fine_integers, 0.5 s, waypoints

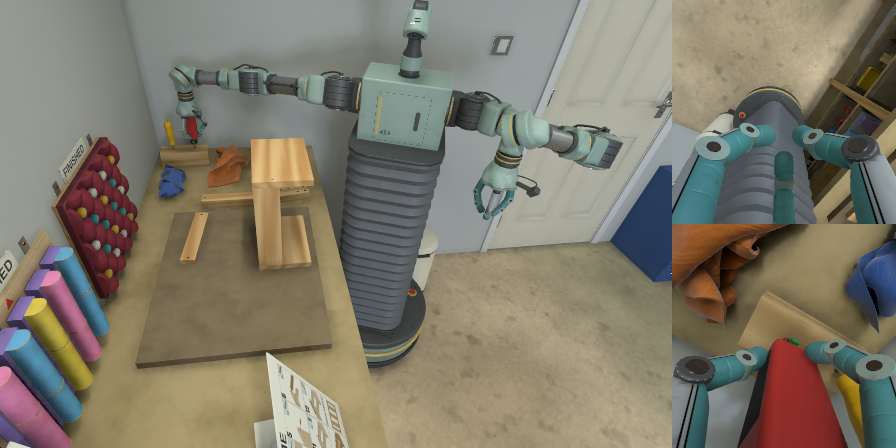R -56 -844 136, 0 1 -100, 44 -90 0, 39, tips 0 -24 145, 27 14 146, -25 13 146. L 382 274 295, 0 0 -100, 98 -18 0, 18, tips 0 17 146, 15 -9 147, -15 -8 147. Base. Camera 1295 19 900, -77 -13 -63, -21 97 6
-5577,-84441,13638,-30576,-7003,-33,3920,0,-2405,14534,2710,1415,14583,-2475,1348,14599,38177,27420,29484,24102,20144,18,1832,0,1730,14645,1481,-852,14663,-1484,-850,14665,0,0,0

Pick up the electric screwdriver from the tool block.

-5555,-84478,16758,-30584,-6996,-32,2332,0,1158,12219,-1707,-1013,11072,1962,-971,10988,38178,27375,29494,24099,20143,0,1804,0,1728,14675,1513,-853,14684,-1495,-845,14686,-8,-7,-1
